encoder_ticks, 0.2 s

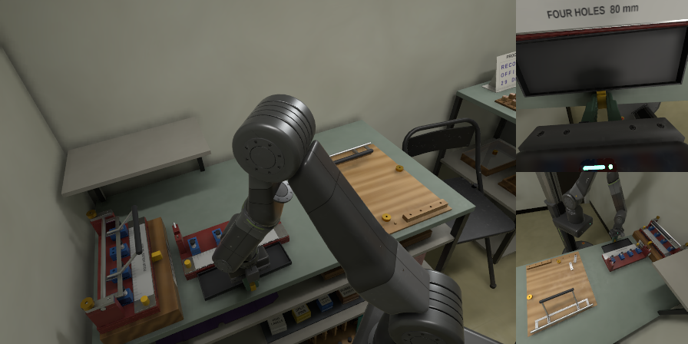R joints -10 45 105 0 30 -134, 471 7 24, 0 0 -100, -57 -82 0, 15. Torso joints 485. Base. Camera 107 386 851, 47 -62 -63, -84 -54 -10
1932,2560,3245,2042,2387,519,15,485,0,0,2048

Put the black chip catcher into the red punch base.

1938,2562,3238,2041,2390,515,0,485,0,0,2048
